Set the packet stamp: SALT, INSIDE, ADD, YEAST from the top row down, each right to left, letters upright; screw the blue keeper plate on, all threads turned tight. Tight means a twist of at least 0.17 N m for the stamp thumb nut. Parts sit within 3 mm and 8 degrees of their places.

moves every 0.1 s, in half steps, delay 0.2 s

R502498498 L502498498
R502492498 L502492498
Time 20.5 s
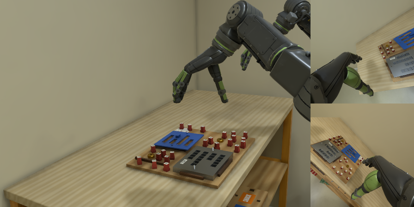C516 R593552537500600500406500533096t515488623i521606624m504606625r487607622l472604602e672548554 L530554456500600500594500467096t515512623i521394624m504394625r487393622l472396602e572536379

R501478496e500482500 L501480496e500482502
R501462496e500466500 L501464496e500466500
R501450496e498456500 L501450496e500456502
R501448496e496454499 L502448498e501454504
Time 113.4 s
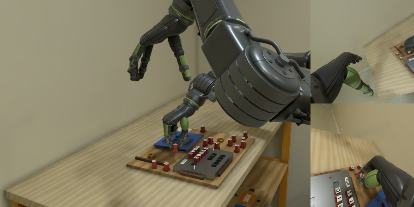C516 R515605500489598486402486484001t515535624i516558625m506544564r490541557l478541552e597554566 L505534435500600500591500459096t515512623i521394624m504394625r487393622l472396602e536525360

R553496466489576516500e464558457
R547500469493566515500e456550447
R533512480496544511500e468540455
R516524489499524506500e483530471
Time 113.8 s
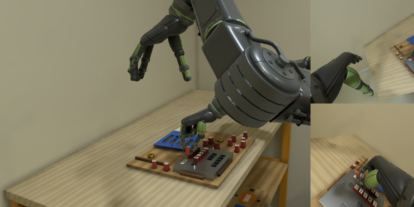C516 R524605494473595487408478532002t515535624i516558625m506545562r490542556l478542551e594565561 L505534436500600500591500459096t515512623i521394624m504394625r487393622l472396602e536525360

R508526497
R504518501
R505510503
R502502502
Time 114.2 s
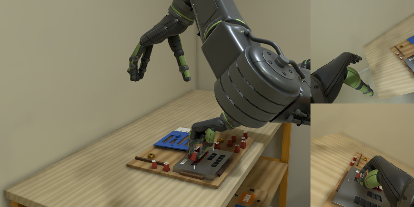C516 R528610491465593492419474552002t515535624i516558625m506545562r490542556l478542551e590572554 L504534435500600500591500459096t515512623i521394624m504394625r487393622l472396602e536525360

hold
hold
hold
hold
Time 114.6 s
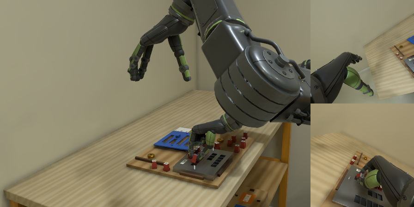C516 R528611491465593493419474552002t515535624i516558625m506545562r490542556l478542551e590572554 L505534435500600500591500459096t515512623i521394624m504394625r487393622l472396602e536525360

hold
R500504498498506502500
R499508496498510500500
R504506497503506491500
R506500501505502481500
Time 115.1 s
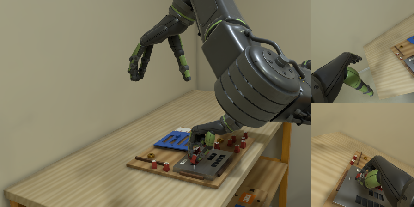C516 R528612491464593493420474554002t515535624i516558625m506545562r490542556l478542551e590573553 L505534435500600500591500459096t515512623i521394624m504394625r487393622l472396602e536525360

R500500502507500472500
R493504497508500466500
R489508496508500464500e469478471
R489508496509498468500t501508498i501491497
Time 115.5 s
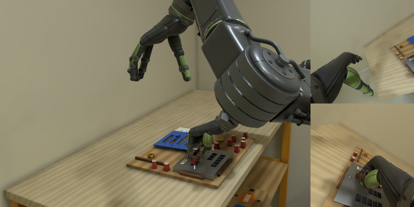C516 R528613491483599498418487555001t515535624i516558625m506545562r490542556l478542551e585571549 L505534435500600500591500459096t515512623i521394624m504394625r487393622l472396602e536525360

R495504497505500481500t501503499i501497499
R500498500501500494500t500499500i500501500
Rt500497500i500503500
Rt500496500i499503500
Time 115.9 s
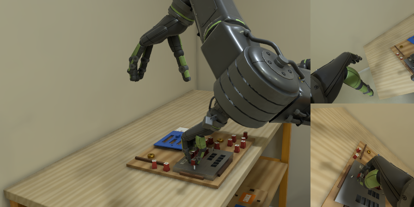C516 R526615490499600502416498555003t515534624i516559626m506545562r490542556l478542551e581569545 L504534435500600500591500459096t515512623i521394624m504394625r487393622l472396602e536525360

hold
Rt500499500i499503500m500500502r500499502l500499501
Rt500499500i500502500m500497504r500497503l501497503
Rm500499506r500499506l500499504
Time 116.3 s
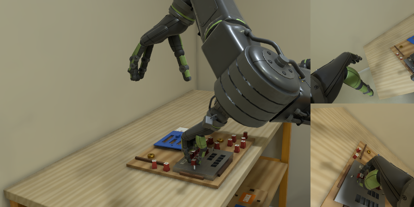C516 R527614490499600502416498554008t515531624i515562626m506545562r490542556l478542551e581569545 L505534435500600500591500459096t515512623i521394624m504394625r487393622l472396602e536525360

R502488502m500499508r500499504l500499503
R502478502500498500500r500500503l500501504
R496470501500490500500m500500505r500500502l501499504
R490468502500478500500t500498501i499501500r500500502l501499504
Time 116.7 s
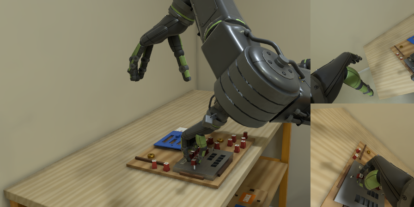C516 R526612490499600502416498554008t515530624i515564626m507543571r490540562l478540555e581568545 L505534435500600500591500459096t515512623i521394624m504394625r487393622l472396602e536525360

R478478502500456500500m500500502r500500502
R468492502500436500500i500501500r500500502
R462498505500426498500r500500502e525482538
R460498503498420498500e522480533
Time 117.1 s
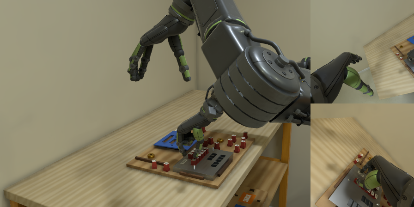C516 R522608490499600502405499532011t515528625i515565626m507543573r490540564l479539559e582565548 L505534435500600500591500459096t515512623i521394624m504394625r487393622l472396602e536525360

R458498503498418500500e516484524
R458498503498418500500
R462498501498422500500
R464496500498430502500e485494484
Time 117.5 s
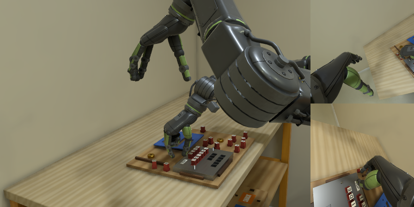C516 R513608491500600502404501472011t515528625i515565626m507543574r490540566l479539559e586561555 L505534436500600500591500459096t515512623i521394624m504394625r487393622l472396602e536525360

R472500501498444502500e482494481
R480506501500458502500
R490512502500476502500
R500514502500490500500
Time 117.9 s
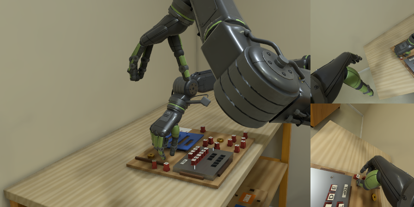C516 R505609491499600501430500429011t515528625i515565626m507543574r490540566l479539559e583559551 L504534435500600500591500459096t515512623i521394624m504394625r487393622l472396602e536525360

R504508501500498500500
hold
R502500502
hold
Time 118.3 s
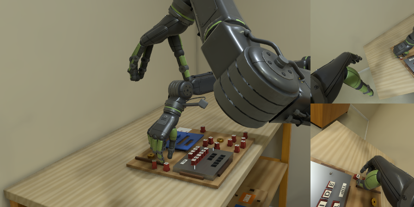C516 R504611491499600501433500426011t515528625i515565626m507543574r490540566l479539559e583561550 L505534435500600500591500459096t515512623i521394624m504394625r487393622l472396602e536525360

hold
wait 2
R504506499
R506516497
R506522499
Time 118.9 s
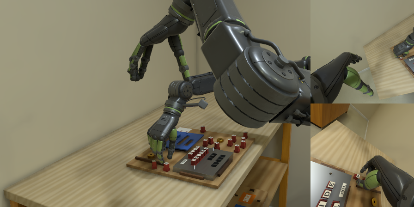C516 R504611491499600501433500426011t515528625i515565626m507543574r490540566l479539559e583561550 L505534435500600500591500459096t515512623i521394624m504394625r487393622l472396602e536525360

R504520499t500507500i500494500
R502510502
R502502502t500507500i500494500
Rt501504499i501496499
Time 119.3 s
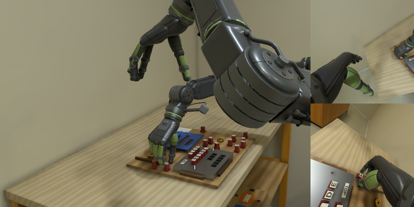C516 R505616491499600501433500426010t515529625i515564626m507543574r490540566l479539559e583564550 L505534435500600500591500459096t515512623i521394624m504394625r487393622l472396602e536525360

Rt501508498i501493498m500500499r500500499l500500499
Rt501511496i502489496m500500497r500500497l500500497
Rt501512496i502488496l501500497
R502490500t501512496i502488496m500500497r500500497
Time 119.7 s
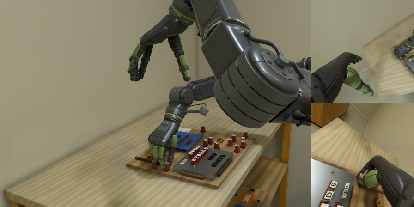C516 R505616491499600501433500426002t515535625i516559626m507543574r490540565l479539559e583564550 L505534435500600500591500459096t515512623i521394624m504394625r487393622l472396602e536525360

R502478502m500500497r500500497l501501498
R506460501500502502500m500500497l500500498
R511446504502508502500m500500497r500500497l500500498
R526450512506526501500m500500497r500500497l500500498
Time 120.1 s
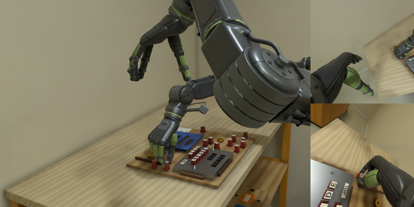C516 R505614491499600501433500426000t515536624i516559625m507544570r491540562l479539556e583563550 L505534435500600500591500459096t515512623i521394624m504394625r487393622l472396602e536525360

R546466518510544500500
R563484524512558500500m500500497r499501498l500501498
R572494526516568497500
R574498528515576495500
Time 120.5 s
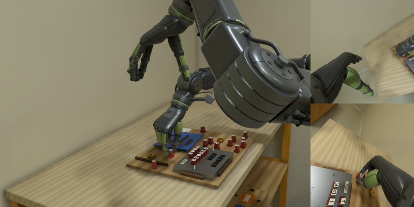C516 R510605493499600506420503440000t515536624i516559625m507544567r491540559l479540553e586556555 L505534435500600500591500459096t515512623i521394624m504394625r487393622l472396602e536525360

R574498530515578493500m500501498r500501499l500501499
R575498532517578491500
R575500532516578487500
R570500529512572488500r500501499l500501499
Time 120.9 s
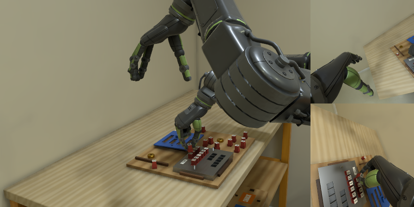C516 R526605499507599515401509491001t515536624i516559625m507544564r490541557l479540552e589552559 L505534435500600500591500459096t515512623i521394624m504394625r487393622l472396602e536525360

R559502526510560488500e485480486
R542514517506542489500e488470490
R524524510503522493500e492490491
R511524504501510496500e495510493
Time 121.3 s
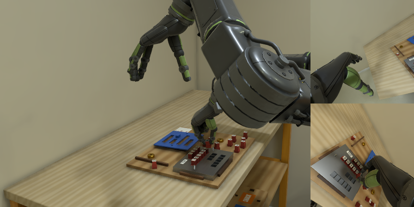C516 R541605506523596516411514543001t515536624i516559625m507545563r490542556l478542551e586550556 L505534435500600500591500459096t515512623i521394624m504394625r487393622l472396602e536525360

R506520501e498510498
R502510500
hold
hold
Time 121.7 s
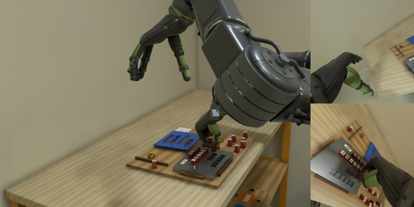C516 R544610507528595514417516553001t515536624i516559625m507545563r490542556l478542551e585549555 L504534435500600500591500459096t515512623i521394624m504394625r487393622l472396602e536525360

hold
hold
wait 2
R506506501503502504500
R508510499503504508500
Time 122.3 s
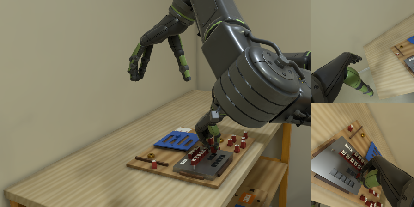C516 R544610507528595514417517553001t515536624i516559625m507545563r490542556l478542551e585549555 L505534435500600500591500459096t515512623i521394624m504394625r487393622l472396602e536525360

R504508497500504512500
R500502498493502517500
R503502504490500522500
R509504507488500526500
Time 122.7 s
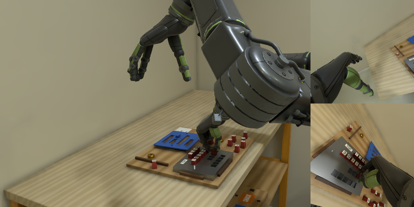C516 R544612506522597514417511555001t515536624i516559625m507545563r490542556l478542551e585551554 L505534435500600500591500459096t515512623i521394624m504394625r487393622l472396602e536525360

R514508508486500527500
R514510508486500525500t502509497i501491497r500501500
R509506505493500515500t500503499i500497499
Rt500499500i500501500r500499500
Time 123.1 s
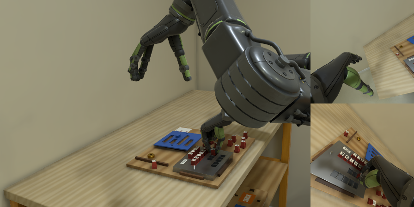C516 R545614507501600504416499554001t515535624i516558625m507545563r490542556l478542551e593555562 L505534435500600500591500459096t515512623i521394624m504394625r487393622l472396602e536525360

Rt500497500i500503500r500499500
R504498499500500500500t500496500i500504500
hold
hold
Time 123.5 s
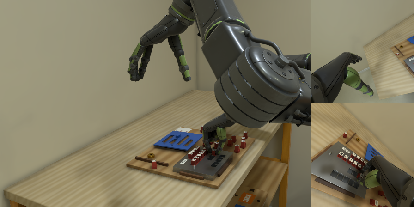C516 R546615507498600503416497554005t515532624i516561625m507545563r490542556l478542551e594556563 L505534435500600500591500459096t515512623i521394624m504394625r487393622l472396602e536525360

hold
Ri499502500
R502498502
R502494500
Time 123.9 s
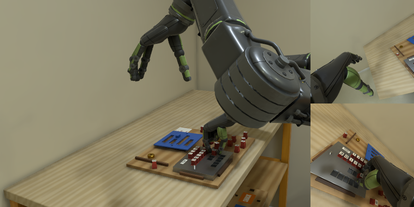C516 R546615507498600503416497554008t515531624i516562625m507545563r490542556l478542551e594556563 L505534435500600500591500459096t515512623i521394624m504394625r487393622l472396602e536525360

R502486500
R500478500
R486468498500494500500i500499500m500501503r500499502l500498504
R466464494500486500500t500498500i500501500m500499504r500499506l500499503e493468497
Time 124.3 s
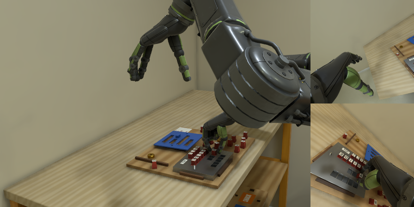C516 R546613507498600503416497554009t515531624i515564625m507545563r490542556l478542551e594555563 L505534435500600500591500459096t515512623i521394624m504394625r487393622l472396602e536525360

R433476485498474500500m499499508r500499505l501498506
R401490479498464498500
R382498474500458498500m499501504r500500502l500500503
R376498473500454500500m500500502r500500502l500500502e463496464
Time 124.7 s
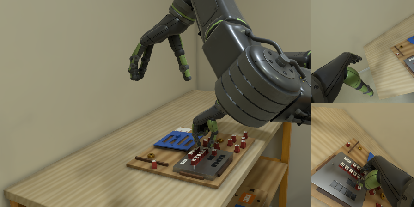C516 R531607504499600502408498538010t514529624i515565625m506544570r490540561l479540556e591550561 L505534435500600500591500459096t515512623i521394624m504394625r487393622l472396602e536525360

R376498475498454500500m500500502l500500502e458498455
R384500477498458500500m500500502r500500502l501499502e457504449
R411506481498468502500m500500502r500500502
R441512488498478502500m500500502r500500502
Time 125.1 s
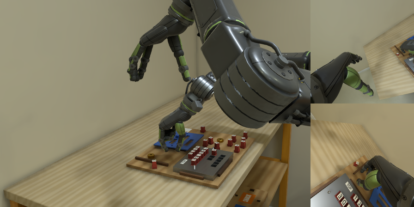C516 R507607499501600502400500509011t514529624i515565625m506544572r490540563l478540558e584549554 L504534435500600500591500459096t515512623i521394624m504394625r487393622l472396602e536525360

R473520495498488502500
R491514497
hold
R504502501500500500500
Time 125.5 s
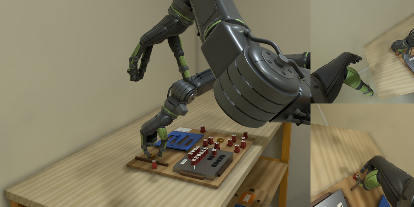C516 R495610497500600501400500495011t514529624i515565625m506544574r490540565l479539559e578552546 L504534435500600500591500459096t515512623i521394624m504394625r487393622l472396602e536525360

hold
hold
hold
hold
hold
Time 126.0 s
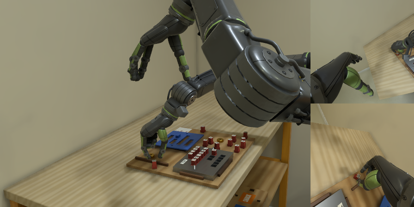C516 R495611497500600501400500495011t514529624i515565625m506544574r490540565l479539559e578552546 L505534435500600500591500459096t515512623i521394624m504394625r487393622l472396602e536525360

R502506500
R500516498
R502522498
R502520500t500505500i500495500
hold
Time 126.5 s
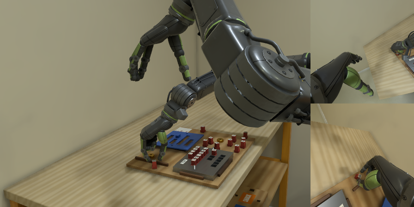C516 R495614496500600501400500495011t514529624i515565625m506544574r490540565l479539559e578554546 L505534435500600500591500459096t515512623i521394624m504394625r487393622l472396602e536525360

Rt500505500i500495500
R504498501t501505500i501495500
Rt500502499i500498499
R502498502t501506498i501494498m500500499r500500499l500500499
